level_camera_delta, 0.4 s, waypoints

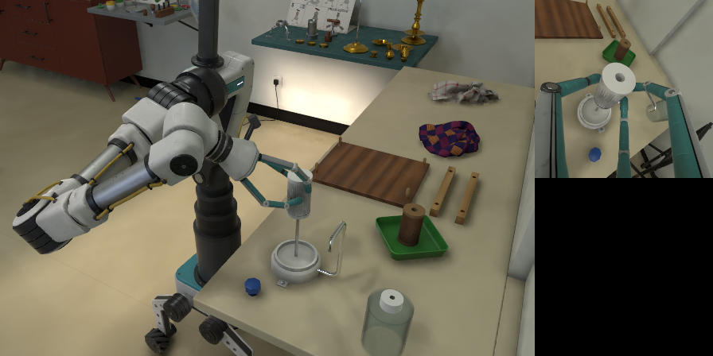R 73 566 809, 76 62 19, 24 0 -97, 42, tips 0 -51 201, 13 8 200, -13 8 200. Camera 806, 0 55 84, 100 0 0

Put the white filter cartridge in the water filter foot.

R499572500500500500485t500517499i496489497m504489497
